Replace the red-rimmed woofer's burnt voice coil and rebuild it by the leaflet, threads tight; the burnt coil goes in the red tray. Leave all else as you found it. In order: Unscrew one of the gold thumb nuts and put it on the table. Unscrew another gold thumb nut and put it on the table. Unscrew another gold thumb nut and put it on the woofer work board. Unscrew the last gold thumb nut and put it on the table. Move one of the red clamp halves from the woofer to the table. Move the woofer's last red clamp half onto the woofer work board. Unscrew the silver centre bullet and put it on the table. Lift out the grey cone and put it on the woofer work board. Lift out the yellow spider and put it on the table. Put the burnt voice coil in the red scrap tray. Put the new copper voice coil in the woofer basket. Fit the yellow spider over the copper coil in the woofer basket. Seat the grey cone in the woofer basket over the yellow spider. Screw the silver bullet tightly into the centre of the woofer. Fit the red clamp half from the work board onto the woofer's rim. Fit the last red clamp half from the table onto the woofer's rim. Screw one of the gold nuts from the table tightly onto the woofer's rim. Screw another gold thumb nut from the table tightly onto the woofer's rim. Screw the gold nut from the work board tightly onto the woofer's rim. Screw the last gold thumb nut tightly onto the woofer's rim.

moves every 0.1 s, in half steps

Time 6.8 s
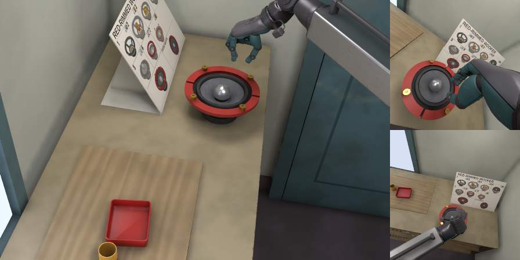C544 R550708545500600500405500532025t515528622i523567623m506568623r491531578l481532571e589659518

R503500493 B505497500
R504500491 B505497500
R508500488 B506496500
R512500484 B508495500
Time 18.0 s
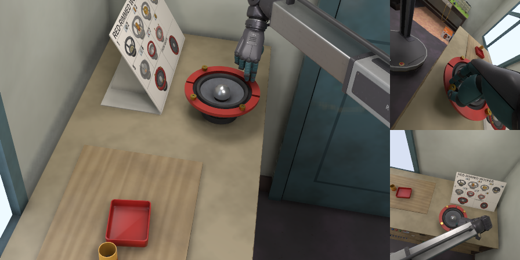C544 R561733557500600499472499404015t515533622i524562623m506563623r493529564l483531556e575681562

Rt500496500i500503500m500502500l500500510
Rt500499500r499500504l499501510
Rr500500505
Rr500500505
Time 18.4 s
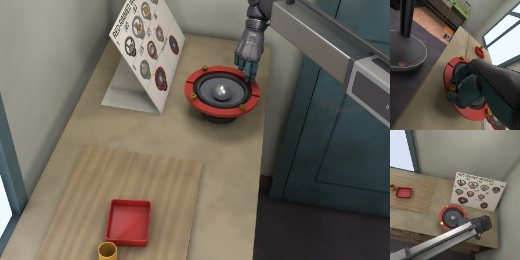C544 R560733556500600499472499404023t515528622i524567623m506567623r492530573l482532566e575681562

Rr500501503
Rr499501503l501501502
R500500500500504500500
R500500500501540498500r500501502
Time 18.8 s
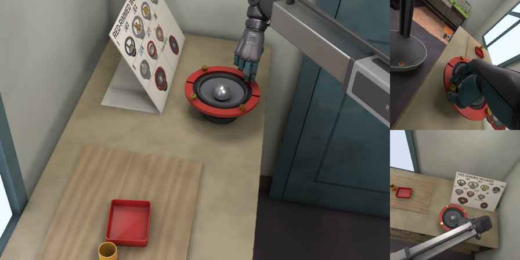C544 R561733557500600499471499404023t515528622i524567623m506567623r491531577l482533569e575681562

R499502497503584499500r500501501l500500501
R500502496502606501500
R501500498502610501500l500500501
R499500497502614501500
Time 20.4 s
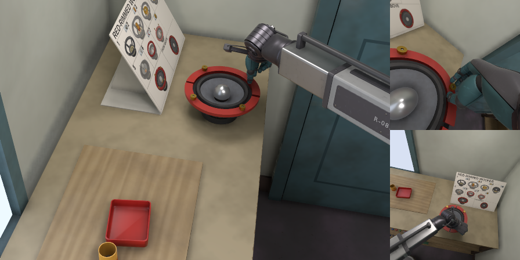C544 R561733556499600499534502594023t515528622i524567623m506567623r491532578l482533570e571680509

R495498502502612496500
R495498502502610496500
R496498503502610496500
R499500502499612497500
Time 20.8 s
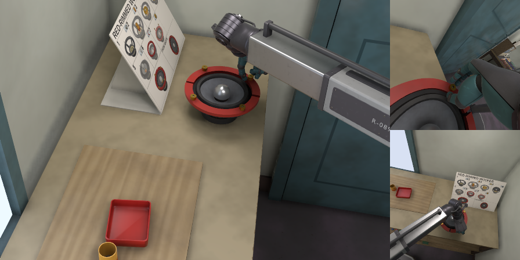C544 R560733556499600501592500539023t515528622i524567623m506567623r491532578l482533570e552680522

R499500502498610499500
R496500503499574497500
hold
R500500500496506498500
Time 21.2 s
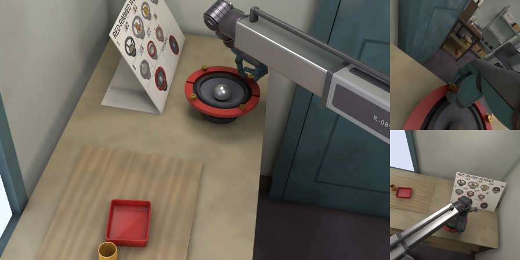C544 R560733556500600501599500486023t515528622i524567623m506567623r491532578l482533570e547681536

hold
hold
Rt500501500i500499500m500499500
Rt500504500i500495500m500496500
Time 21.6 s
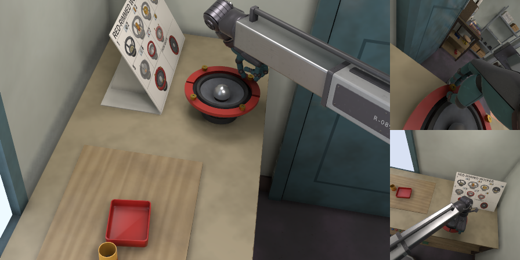C544 R560733556501600500599499485023t515528622i524566623m506567623r491532578l482533570e547681537

Rt500505500m500495500
Rt500505500i500495499
Rt500504500i499496499m500496500
Rt500502500i499499500m500499500
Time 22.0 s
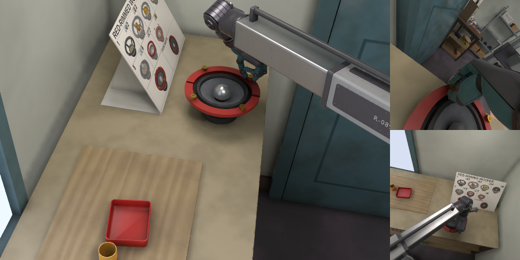C544 R560733556501600499599499485012t515534622i524561622m506562623r491532578l482533570e547681537

Rt501507497i499497499m500496498r500499497l501499499
Rt501514494i499493498m499493496r500499496l501499496
R498500499500496500500t502517493i499491498m499491496r500499496l502499496
R500498500500462500500r500499496l502499496
R500498500499420502500t501514494r500499496l502500496
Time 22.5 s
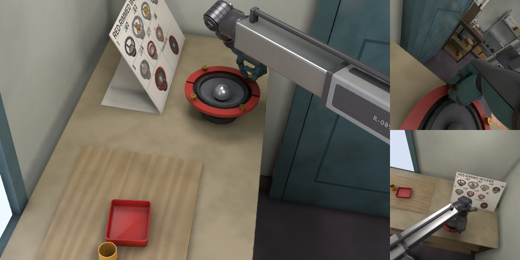C544 R560733556501600499600499497008t516536621i524560622m506560622r491531575l483531566e547681534

R501500498499396502500t501513495r500499496l501499496
R501500498502390501500t501516493i498492498r500499496l501499496
R500500500502388501500t502519492i498491498m500492497r500499496l500499496
R500500500500390500500r500499496
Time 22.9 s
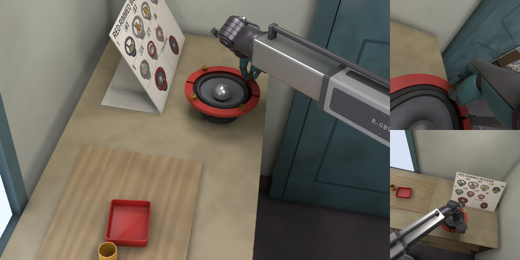C544 R560733556500600499572500570008t515536621i523558622m505559622r492529571l484530561e559680515

R500500500500388500500r500499496l500500498
R500500500499390502500t502518492m500493497r500499496l500501498
R501502498499390502500
R500502500501388503500t501516493i499493498m500494497r500500496
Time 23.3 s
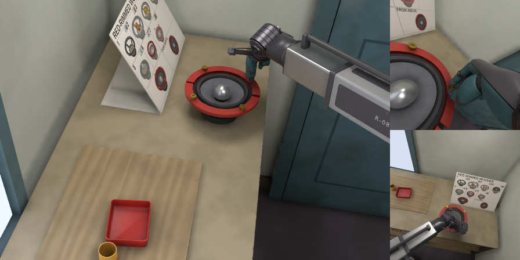C544 R560733556502600499496501600008t515536621i523558622m506559622r492528567l483531557e579680508

R500502500500392504500t501515494
R500502500498394504500
R499502502496392503500r500501498
R499502502496390503500
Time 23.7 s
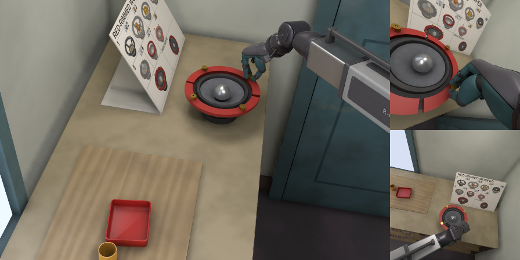C544 R561733556502600500425502567008t514536621i524558622m506560622r492528565l483531557e594679518

R499500502498388504500
R497500501498388504500
R496500503496390503500
R496500503496390500500
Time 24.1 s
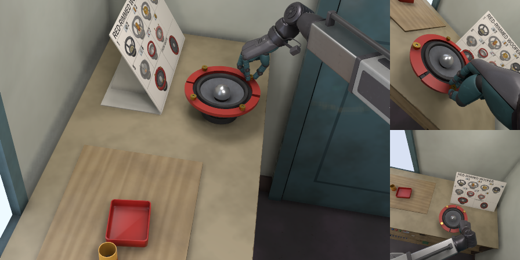C544 R561733556501600501400501499008t514536621i524558622m506560622r492529565l483531557e597680539

R496500503496390500500t502515494i498494498m500495498r500500498
R496500503496390500500
R496500503496388500500
R496500503496390498500t502514494i499494498
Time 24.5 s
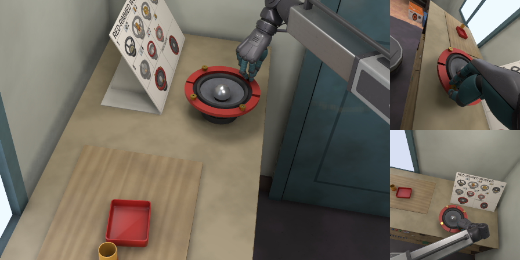C544 R561733556500600501433501426008t515535621i523558622m506560622r492529564l483531557e584680557

R496500500496422498500t501506498i500497499m500498499r500500499
R496498500496468498500t500499500i500499500m500500499r500500501
Ri499500500m500501500r500500501
Rt499499500i499500500m500501500r499500500
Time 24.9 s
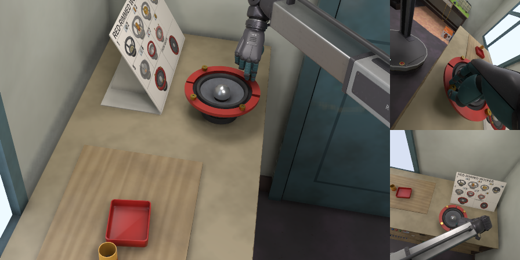C544 R561733556500600500472500404011t515534621i524560622m506560621r492529565l483531557e575680561

Ri500501500m500501500r500500499
Rt499498500i500501500m500502500
Rt499496499i500504500m500505500
R497500501500498500500t499495499i500505500m500504500
Rt500498500i500503500m500502500
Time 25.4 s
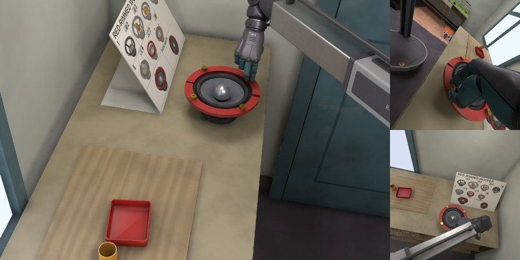C544 R560733556500600500473500404019t515530621i523563623m506565622r493529565l483531557e575680561

R500500500500502500500t500499501i500503500m500500501r499500503l499501504
R501500498500534500500m500501501r499499506l499501506
R501502498501578498500r499501509l500501510
R499502497502602501500m501501500l500500506
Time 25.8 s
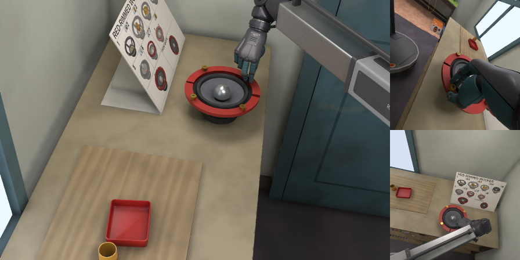C544 R561733556501600500456500410022t514529622i523566623m506565622r492528569l482532561e581680559

R499500497502610501500
R499500497502610501500r500501503l500501502
R501500498502612501500l500501502
R499500497502612501500r500501502l500501502
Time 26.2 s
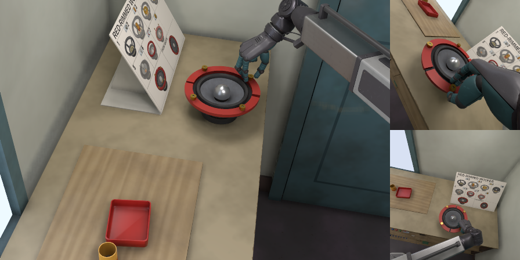C544 R561733556501600499404501471022t514529622i523566623m507566622r491530575l482532566e596680542

R496500498502612501500r500501502l500500504
R498500499504612500500
R498498499504610500500m500501501
R496498498504610500500
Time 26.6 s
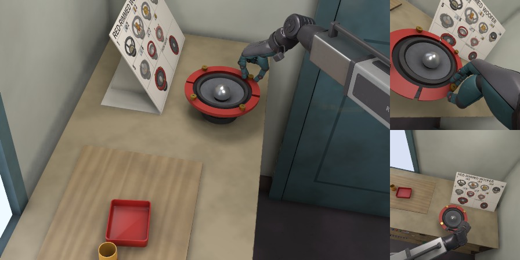C544 R561733556501600498420502560022t514529622i523566623m507566622r492531578l482532570e596680521

R496498498504608500500t501500500
R496498498504608497500
R497500501504610497500
R496498503505610498500
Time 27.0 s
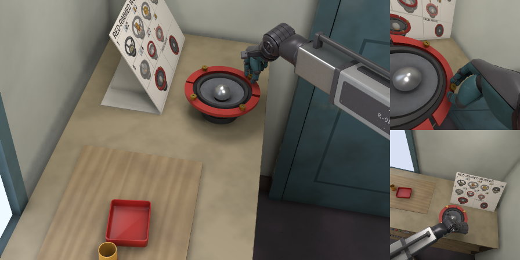C544 R561733556500600498489502599023t515529622i523566623m507567623r492531578l482532570e582680508

R496498503504612497500
R496498503502610496500
R496498503502612496500
R497498501502612496500
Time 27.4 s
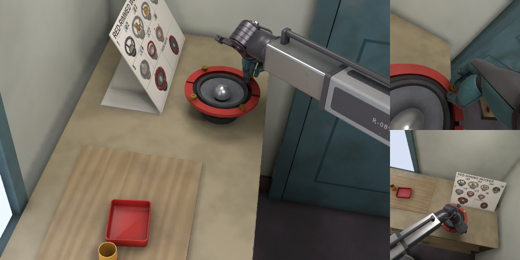C544 R561733556499600499557501582023t515529622i523566623m507567623r492531578l482532570e561680513

R496498500502612496500
R496500503499612497500
R498500504498610499500
R499498502499580497500
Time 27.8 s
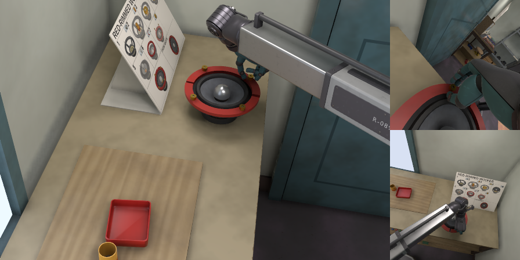C544 R560733556499600501600501501023t515529622i523566623m507567623r492531578l482532570e548680532

R497498501497536496500
R500500500498510499500
hold
Rm500499500
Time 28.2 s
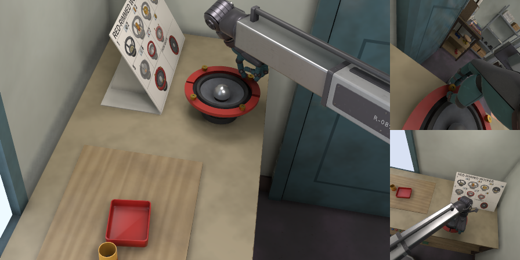C544 R560733556500600500599500485023t515529622i523566623m507567623r492531578l482532570e547680536

Rt500504500i500496500m500495500
Rt500505500i500495500m500494500
Ri500495499m500494499
Rt500504500i500496499
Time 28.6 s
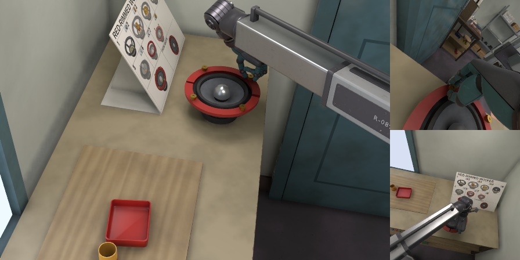C544 R560733556500600500599500485014t515533622i523562623m507562623r492531578l482532570e547680537

Rt500504499i500498500m499496499r500500499
Rt501511496i499496499m499494497r500499496l501500497
Rt501515494i499494499m499492497l502499496
Ri499493498m500492496r500499496
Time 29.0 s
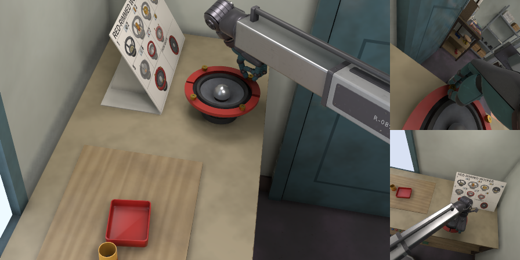C544 R560733556500600500599500485010t516535622i523560622m506561623r492531577l482532569e547680537

R498500499500472500500t501514494i499492498m500491496r500499496l502499496
R500500500500426500500t501515494r500499496l501499496
R500500500500398500500i499492498m500490496r500499496
R500500500498390499500t501517493i499491498m499489496r500499496l501499496
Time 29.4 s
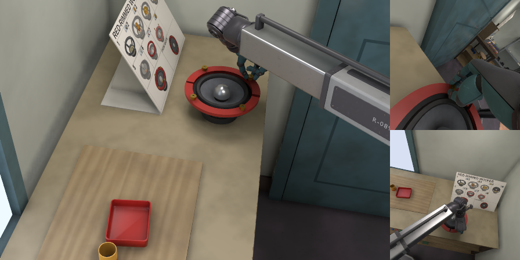C544 R560733556500600500598500520009t515535621i523559622m506560622r492529573l483531563e551680525

R500500500500388500500t502520491i499491497m499488495r500499496
R501500498500388500500r500499496l501500497
R501500498500390500500t502518492i498493498m500491496r500499496
R500500500499390502500t502519492i498492498r500499496l500501498
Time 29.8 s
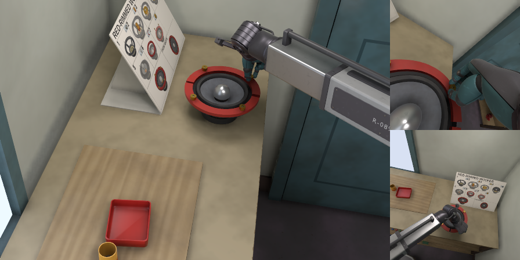C544 R560733556501600499550501587008t516536621i524559622m506558622r492528569l484530560e567680510

R500502500501390503500i498491497m500491496r500500496
R500502500501390503500t501519492i498490497l500501499
R500502500499390502500t501518492i498491497
R500502500498392504500
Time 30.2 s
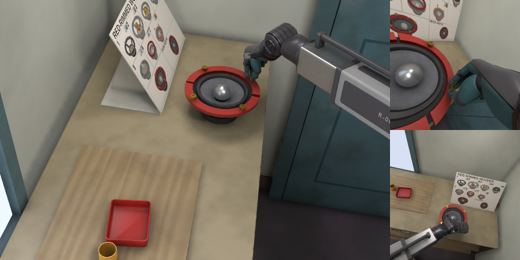C544 R561733556502600499460501592008t515536621i524559622m506559622r492528566l483531557e587679511

R500502500498394504500t502519492i498490497r500501498
R499502502498392504500
R497502501498388504500
R497502501496388503500
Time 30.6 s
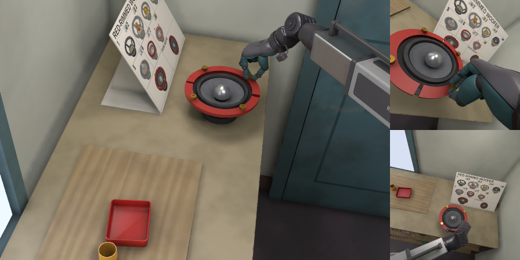C544 R561733556501600500410501545008t515536621i523559622m506559622r492529565l483531557e597680526

R497502501497388501500
R497500501497390501500
R497500501496388500500
R497502501496388500500
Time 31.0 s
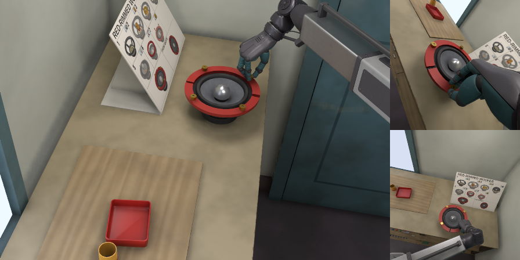C544 R561733556501600501412501453008t515536621i523559622m506559622r492529565l483531557e592680548

R497500501496390500500
R497500501496390498500
R497500501496414498500t501510497i499495499m500495498
R497500501496458498500t499500500i500499500m500501500r500499500
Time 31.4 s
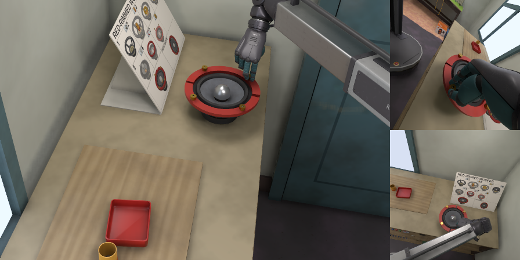C544 R561733556500600500468500405008t515536621i523559622m506559623r492529565l483531557e576680561

R498500499498488499500t500499500i500501500r500499500
R498500499m500501500r500500499
Rt500500499i500501500m500501500r500501500
Rt500499500i500501500
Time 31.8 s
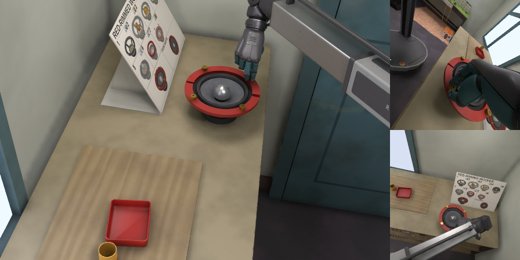C544 R561733556500600500473500404012t515533621i524561623m506561623r493529565l483531557e575680561

Rt500496500i500506500m500504500
Rt500496500i500507500m500505500r500500499
Ri500503500r499500500
Ri500501500r499500503l499501504
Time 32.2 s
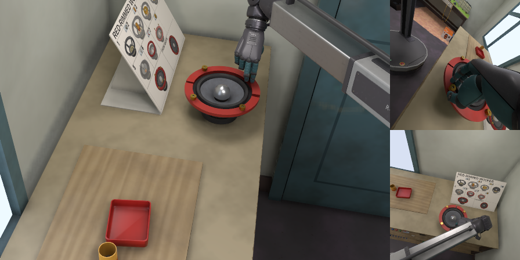C544 R561733556500600500473500404021t515530621i524566623m506565623r493529565l483531557e575680561

R500500500500526500500l500500508
R500502500501570498500r499502509l500500506
R499500497503600499500m501501500l500501508
R499500497502608501500t500499501r500502506
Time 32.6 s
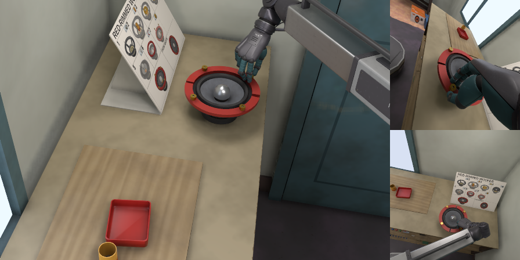C544 R561733556501600500427501432022t515529621i523566623m506566623r491531575l483532566e585680557

R499500497501612503500i500501500r500501503l500501506
R499500497502612501500r500500502
R499500497502612501500r500500501l500500502
R499500497504612502500l500500502
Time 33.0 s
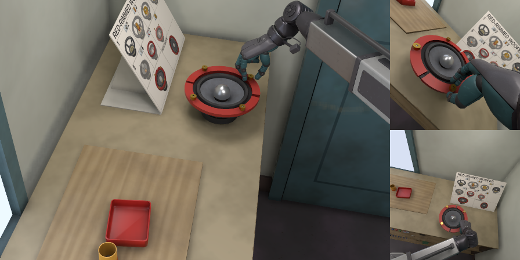C544 R561733556501600499400501508023t515528622i524567623m507567623r491531578l482532569e597680538

R498500499504612500500
R498500499503612499500
R498498499503610499500
R496498498504608500500
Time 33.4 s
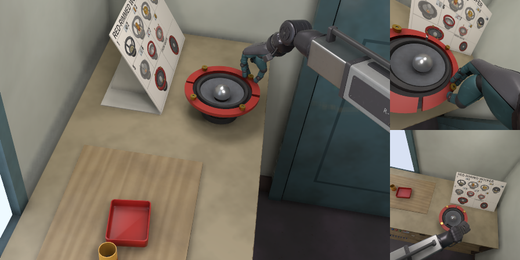C544 R561733556500600498439502579023t515528622i524567623m507567623r492531578l482532570e594679517

R496498500505606498500
R496498500504608497500
R497498501504610497500
R496498503504610497500
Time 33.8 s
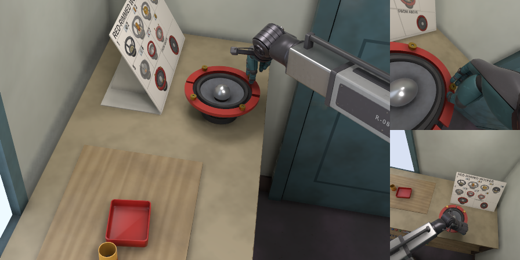C544 R561733556499600498516502599023t515528622i524567623m507567623r492531578l482532570e578680508

R496498503504612497500
R496498503504612497500
R496498503502610496500
R496498503500610496500
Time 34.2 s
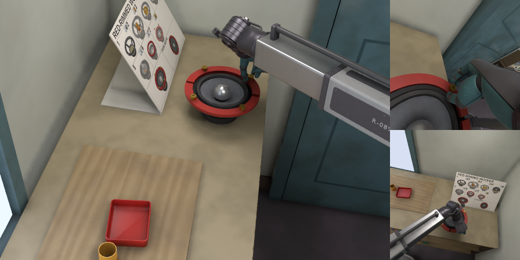C544 R560733556499600500584501555023t515528622i524567623m507567623r492531578l482532570e558680516

R497500501499612497500
R497500501499612497500
R497500501499590497500
R497498501499548497500
